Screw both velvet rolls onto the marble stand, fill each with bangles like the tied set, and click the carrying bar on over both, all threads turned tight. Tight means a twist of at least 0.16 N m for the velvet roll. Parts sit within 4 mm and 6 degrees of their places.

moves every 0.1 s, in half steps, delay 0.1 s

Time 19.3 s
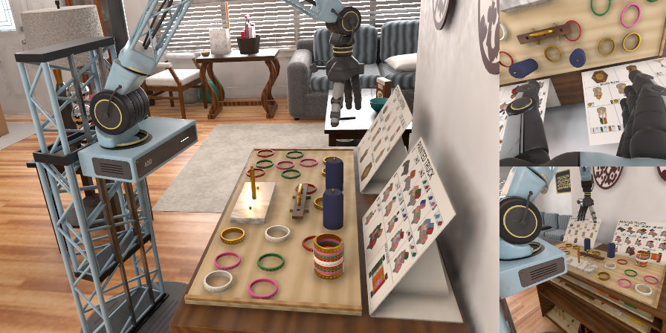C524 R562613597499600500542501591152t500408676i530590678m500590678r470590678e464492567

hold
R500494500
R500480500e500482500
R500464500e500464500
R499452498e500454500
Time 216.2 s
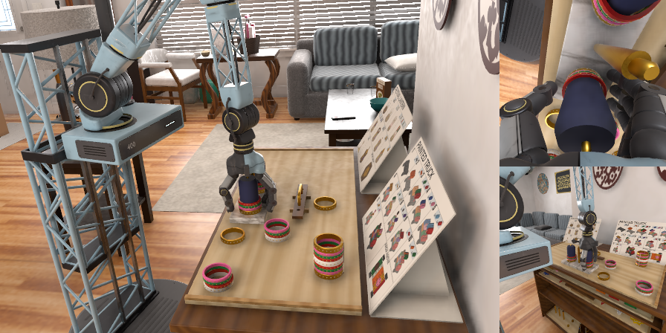C524 R484669561500600500600500508097t500442676i530551678m500563678r470559678e460485572

R497414499m500492500r500494500
R500396500t500502500i500499500m500493501
R499390498e402434558
R490416464m500496500
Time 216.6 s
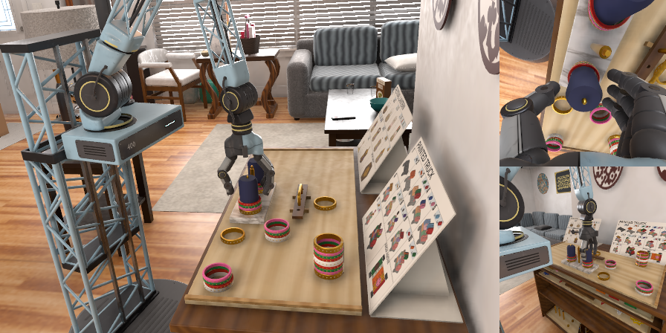C524 R484650561501600500600499508086t500446676i530551678m500555678r470552678e442471583

R482458418m500497500
R477498390e499504452
R478518390e519516445
R474528397m500499500
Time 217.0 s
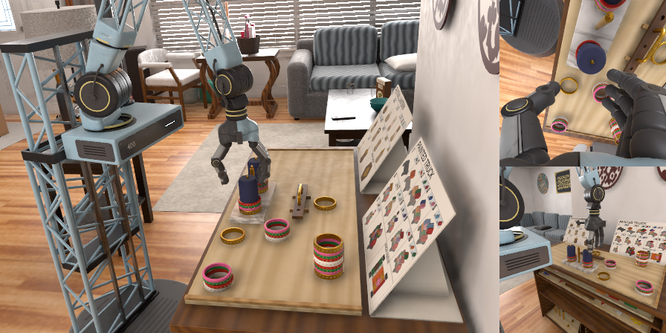C524 R480642544500600501600500508082t500446676i530551678m500552678r470551678e439470574

R474530392
R475530390
R475530390
R474532385497502499500
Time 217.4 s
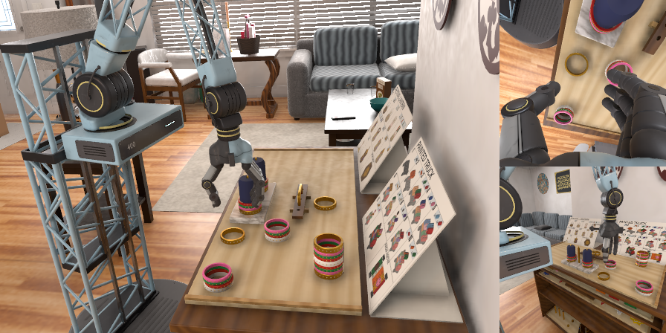C524 R474649522500600501600500508082t500446676i530551678m500551678r470551678e442475557

R471534380
R470532378
R473530386
R476528400e503536433
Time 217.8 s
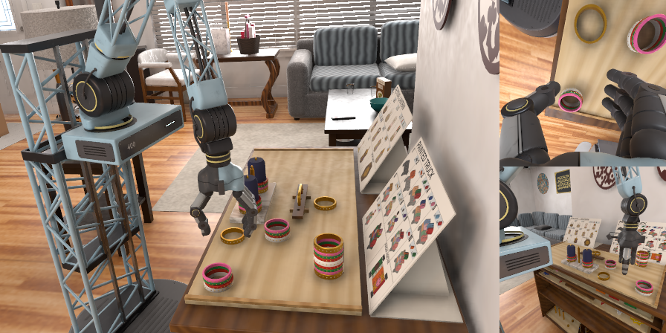C524 R468656497500600501600500507082t500446676i530551678m500551678r470551678e442483538

R481528421
R486526441
R491522466
R495518484
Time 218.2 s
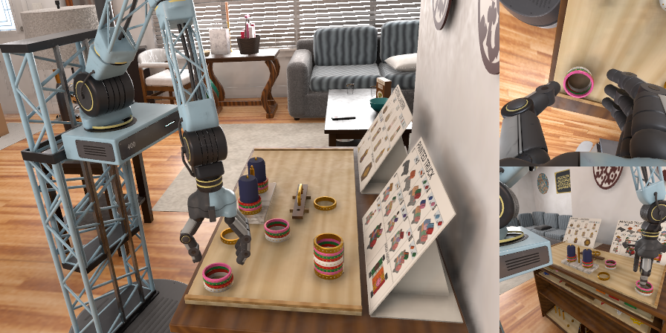C524 R464662481500600501600500507082t500446676i530551678m500551678r470551678e442489528

hold
R500504500
hold
hold
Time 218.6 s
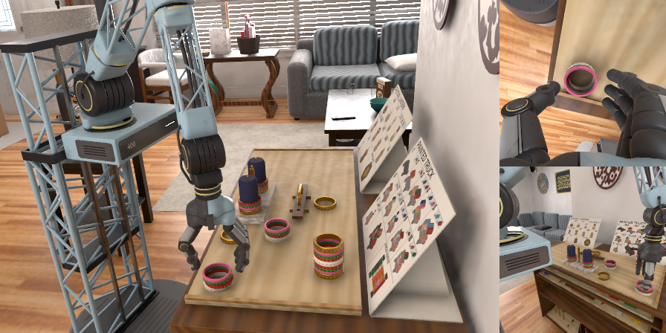C524 R464664480500600500600500507082t500446676i530551678m500551678r470551678e443490527

R498508501
R496518500
R496534500
R498544501
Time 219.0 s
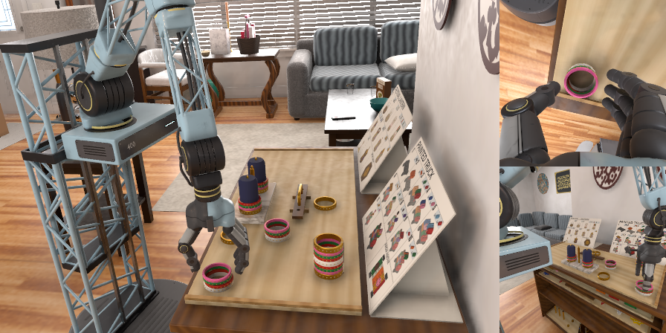C524 R464666480500600500600500507082t500446676i530551678m500551678r470551678e443493524

R500544500
R502536499t500502500i500498500m500498500r500498501
R500524500t500505500i500495500m500495500r500494501
R500514500t500508500i500492500m500492500r500491500
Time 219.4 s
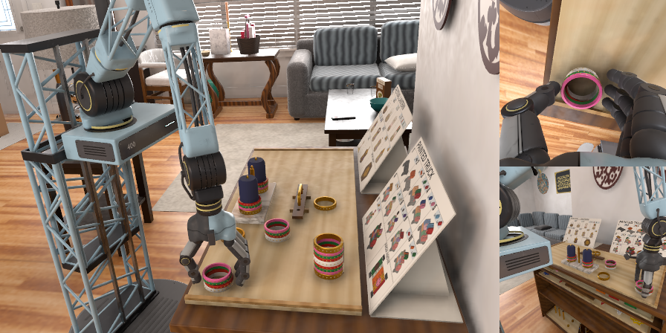C524 R464675480500600500600500507081t500447676i530550678m500551678r470550678e446498519

Rt500511500i500490500m500489500r500489500
Rt500512500i500488500m500488500r500488500
Rt500505500i500495500m500500499r500495500
Rt500500499i500495500m500502500r500495500
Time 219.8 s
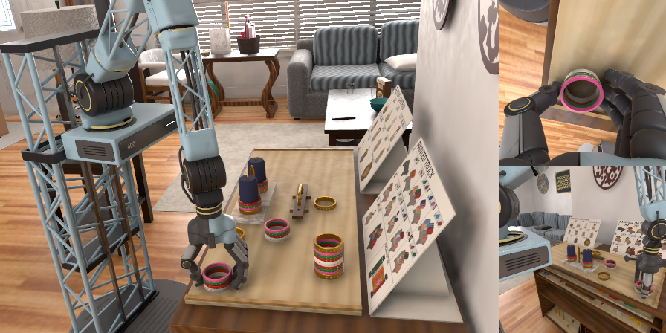C524 R464676480500600500600500507067t500453676i530543679m500542679r470538678e445498519

R500506500i500494500r500495500
Rt500499500
Rr500500499
Ri500494500r500501500
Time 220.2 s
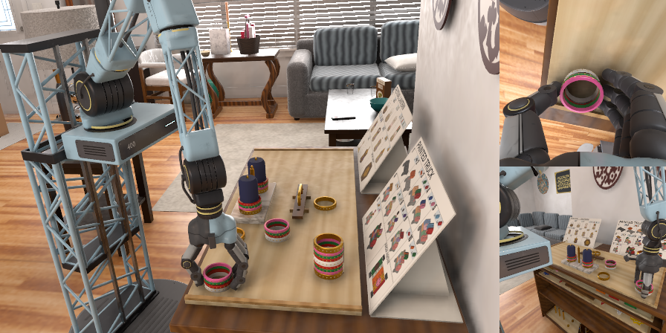C524 R464676480501600500600499507070t500451676i530542678m500545678r470536678e445498519

hold
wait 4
Ri500499500r500499500
Rt500506499i500496499m500497499r500496499
Rt500512499i500493499m500494499r500493499
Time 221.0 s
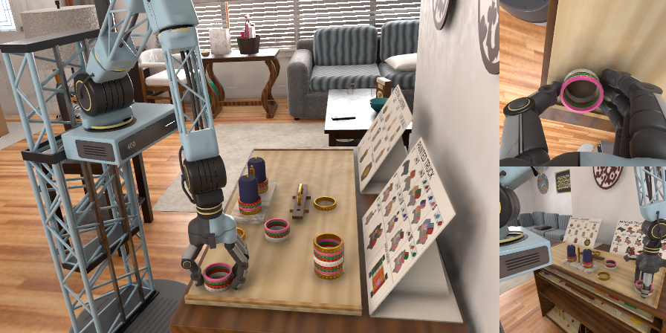C524 R464676480501600501600499507070t500451676i530542679m500545678r470537678e445498519

Rt500516498i500490498m500492499r500492498
hold
Rt500516497i500493499m500491499r500491498
hold
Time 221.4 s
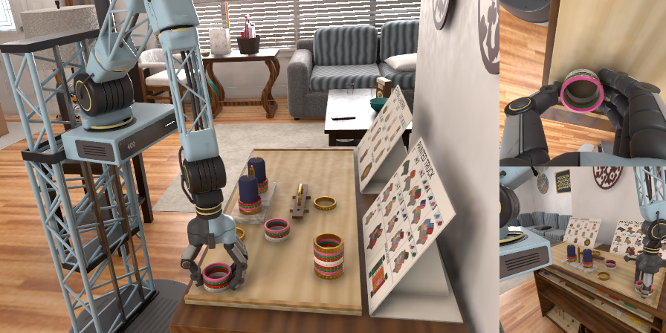C524 R463676480500600500600500507066t500454676i530533677m500543678r470535678e446499519

Ri500497500m500490499r500491499
Rr500490499
hold
R500500500
R500492500
R500482504
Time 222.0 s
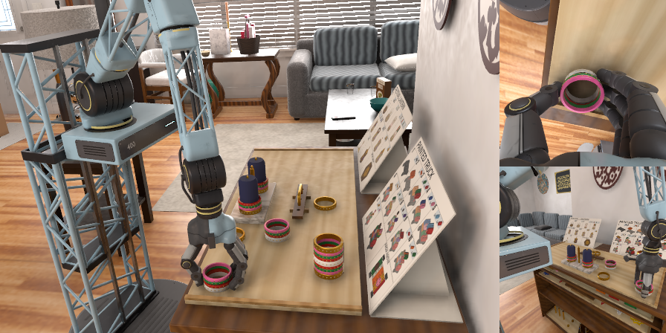C524 R463676480500600500600500507065t500454675i530532677m500542678r470535678e445498519

R502472508
R506468522
R512464544
R517460569
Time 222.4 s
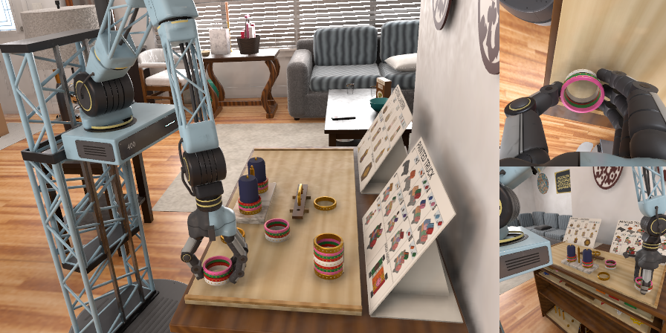C524 R464670483501600500600499507065t500455675i530532677m500543678r470535678e445493526

R520456586
R522456594
R522456594
R523456595e503460589
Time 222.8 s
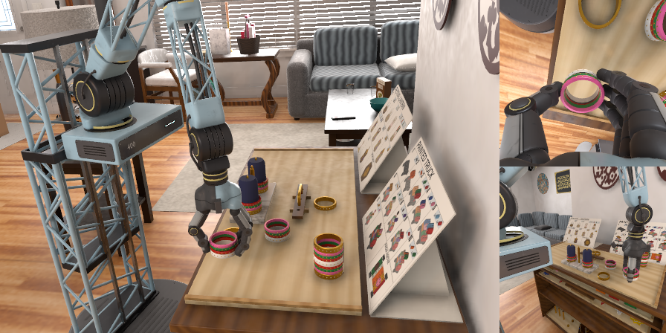C524 R469661501501600500600499507065t500455675i530532677m500543678r470535678e445483542

R523456595e500462591
R523456595
R523456595
R523456595
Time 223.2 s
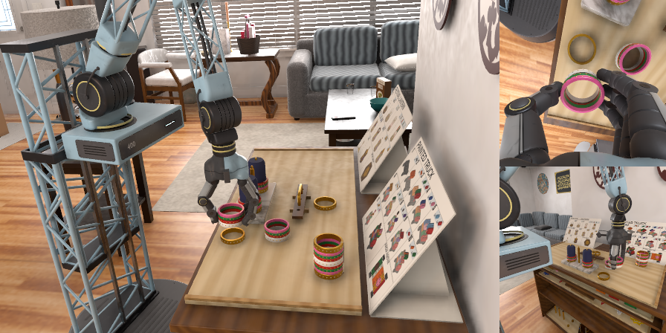C524 R474651521501600499600500507065t500455675i530532677m500543678r470535678e443475561

R523456595
R522454596
R523454595
R521460592
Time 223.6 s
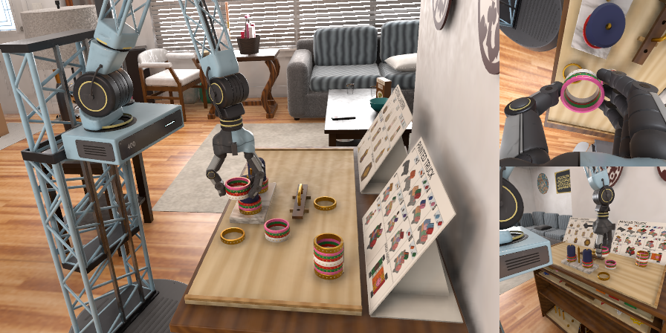C524 R479641542500600499600500507065t500455675i530532677m500543678r470535678e436468578

R520470586
R517484573503498501500
R515502556
R510516533
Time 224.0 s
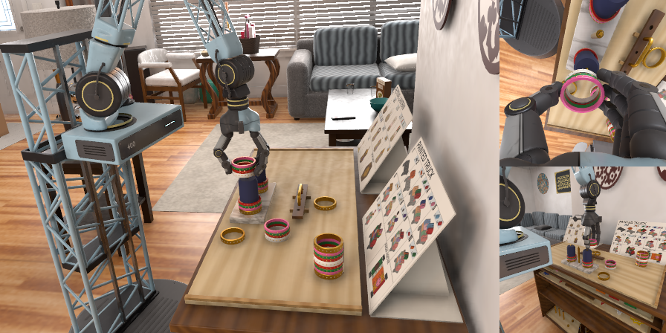C524 R483636559500600500600500508065t500455675i530532677m500543678r470535678e433466587

R505518516
R500512504
hold
hold
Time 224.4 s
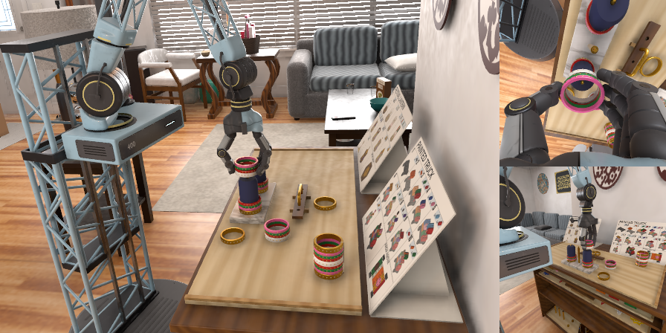C524 R484639562500600500600500508065t500455675i530532677m500543678r470535678e436467587

hold
R500506500
R501514497
R501520497
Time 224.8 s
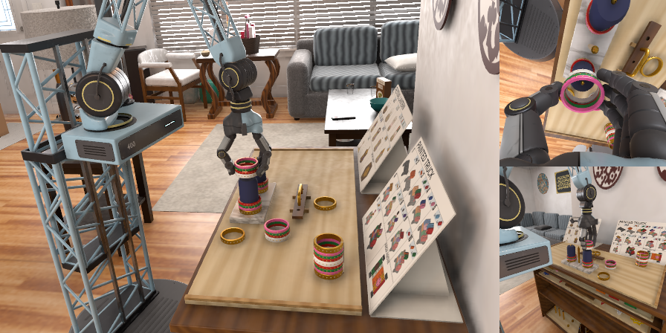C524 R484641562500600500600500508065t500455675i530532677m500543678r470535678e437468586

R500522500
R498526501
R500528500
R500530500
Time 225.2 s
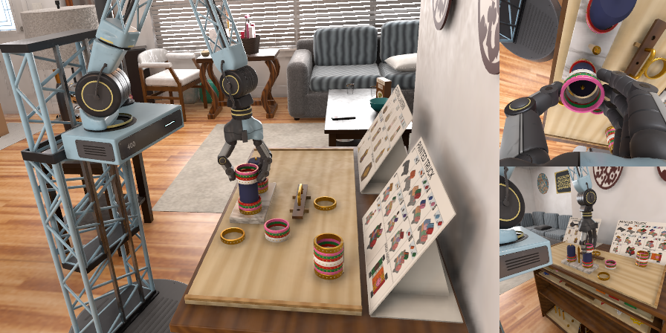C524 R484646562500600500600500508065t500455675i530532677m500543678r470535678e442471585

R499532498e530520496
R500534500e531520493
R500536500e533522485
R502538499t500514498i500496499m500489499r500493498e535522480
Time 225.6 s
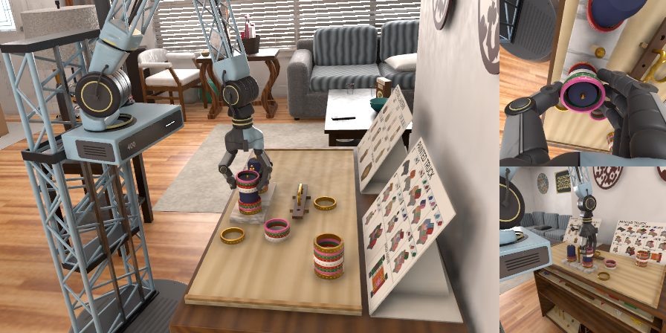C524 R484654562500600500600500508065t500455675i530533677m500543678r470533678e449476583

R499538498e534524478
R500530500e525518483
R500518500e516512488
R500510500e511508491
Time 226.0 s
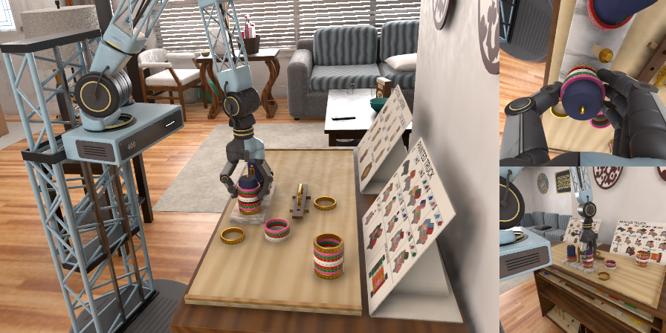C524 R484660562500600500600500508065t500455675i530532677m500543678r470533678e455480579

R500510500t500511499i500497499m500492499r500495499e508506493
Rt500504500i500499500m500497500r500498500e504504495
R499502498t500499500i500501500m500501500r500501500
hold
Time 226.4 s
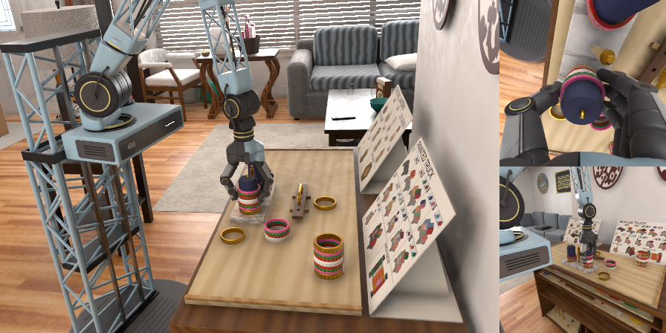C524 R484661562500600500600500508066t500454676i530533677m500543678r470533678e456480578

Rt500499500i500501500m500501500r500501500
Ri500501500m500501500r500501500
Rt500497500i500504500m500503500r500503500
Rt500493500i500511500m500507500r500509500
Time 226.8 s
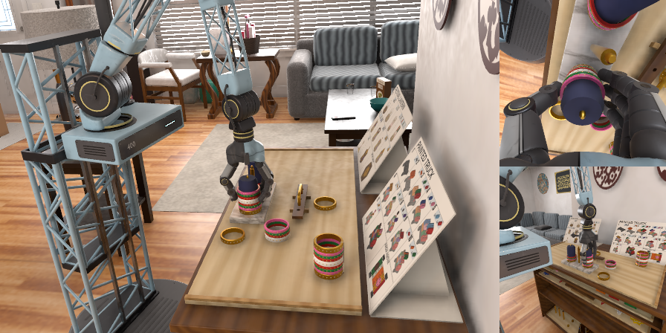C524 R484662562500600500600500508070t500452676i530535677m500545678r470535678e456481578

Rt500490500i500516501m500509500r500515500
Rt500493500m500506500r500514500
Rt500497501m500502500
R500498500t500501500m500499500
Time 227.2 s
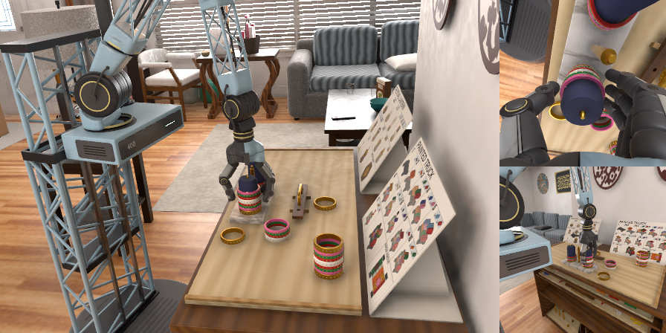C524 R484662562500600500600500508085t500444676i530550678m500553678r470549678e456481578

R500484500t500502500
R498464501t500502500i500501500
R498436501
R499416498
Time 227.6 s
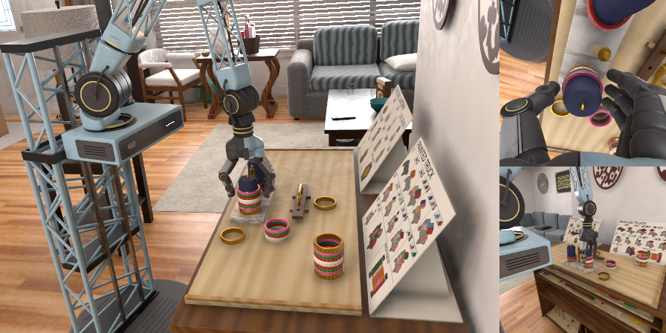C524 R484654562500600500600500508082t500446676i530550678m500552678r470551678e450476582

R492406479
R483414455
R470462420e465484492
R461516398e527514482
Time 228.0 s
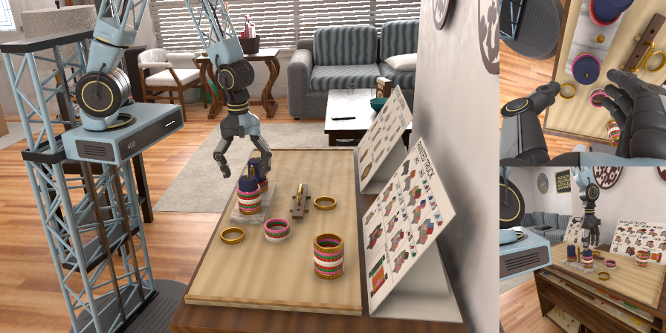C524 R480638553501600500600499508082t500446676i530551678m500552678r470551678e435467584

R462560395499502503500e573540466
R467578404498502501500e590554452
R474590427e592562444
R482592453e583564440
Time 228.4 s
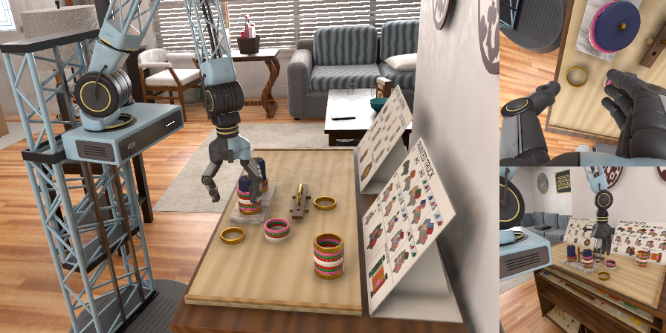C524 R473653534500600501600500507082t500446676i530551678m500552678r470551678e451478574

R488582475e560556437
R493566488e534542436
R497544495e514526445
R499524498e502512460
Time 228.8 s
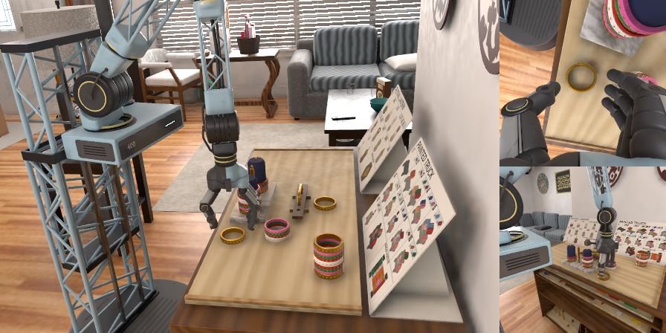C524 R472668530500600501600500507082t500446676i530551678m500552678r470551678e461488562

R500510500e496504477
Re496500489
hold
hold
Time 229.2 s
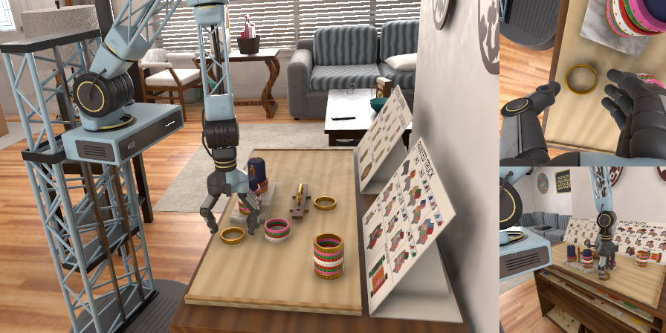C524 R472669530500600500600500507082t500446676i530551678m500552678r470551678e460488559

R498508504
R495518507
R497526506
R499530503t500502500i500498500m500498500r500498500
